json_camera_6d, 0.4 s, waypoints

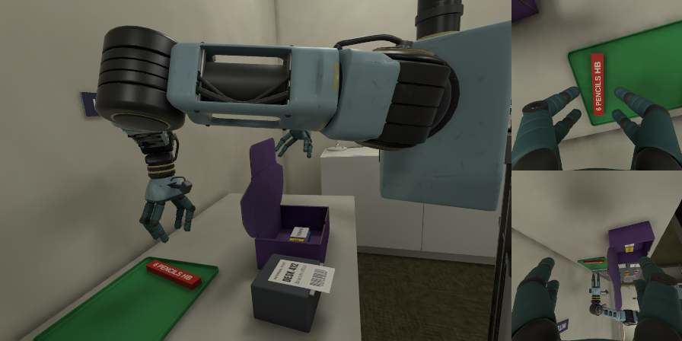R 145 -73 1003, -39 84 -38, 77 6 -64, 112, tips 19 -66 131, 19 66 131, -19 66 131, -19 -66 131. L -204 144 617, 10 98 18, -58 20 -79, 46, tips 19 32 131, 19 -31 131, -19 -31 131, -19 31 131. Base. Camera 382, -9 -98 -20
{"right": {"position": [0.145, -0.073, 1.003], "rotation": [0.509, 0.544, 0.667, 0.767, 0.064, -0.638], "gripper": 0.112, "thumb": [0.019, -0.066, 0.131], "index": [0.019, 0.066, 0.131], "middle": [-0.019, 0.066, 0.131], "ring": [-0.019, -0.066, 0.131]}, "left": {"position": [-0.204, 0.144, 0.617], "rotation": [0.809, 0.031, -0.587, -0.580, 0.204, -0.789], "gripper": 0.046, "thumb": [0.019, 0.032, 0.131], "index": [0.019, -0.031, 0.131], "middle": [-0.019, -0.031, 0.131], "ring": [-0.019, 0.031, 0.131]}, "base": [0.000, 0.000, 0.000]}

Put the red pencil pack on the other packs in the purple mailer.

{"right": {"position": [0.145, -0.074, 1.003], "rotation": [0.509, 0.545, 0.667, 0.768, 0.064, -0.638], "gripper": 0.112, "thumb": [0.019, -0.066, 0.131], "index": [0.019, 0.066, 0.131], "middle": [-0.019, 0.066, 0.131], "ring": [-0.019, -0.066, 0.131]}, "left": {"position": [-0.219, 0.216, 0.641], "rotation": [0.835, 0.044, -0.548, -0.544, 0.215, -0.811], "gripper": 0.047, "thumb": [0.019, 0.031, 0.131], "index": [0.019, -0.031, 0.131], "middle": [-0.019, -0.031, 0.131], "ring": [-0.019, 0.031, 0.131]}, "base": [0.000, 0.000, 0.000]}
